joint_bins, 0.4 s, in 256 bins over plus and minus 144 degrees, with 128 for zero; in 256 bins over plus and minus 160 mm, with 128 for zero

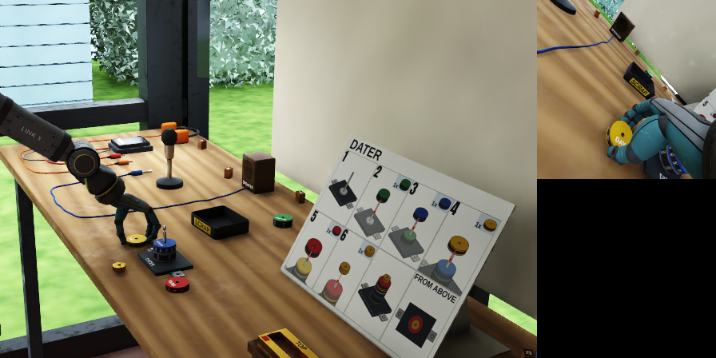R joints 51 3 28 123 -2 18 0, 455 -159 813, 0 -1 -100, 92 -38 0, 37, tips 13 14 104, 21 63 105, 5 64 105. Torso joints 370. Base. Camera -382 -1380 1459, 67 67 -33, 71 -70 4

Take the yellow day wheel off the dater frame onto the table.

128 128 128 128 128 128 128 168 127 116 129 128 137 128 128 138 129 128 128 128 128
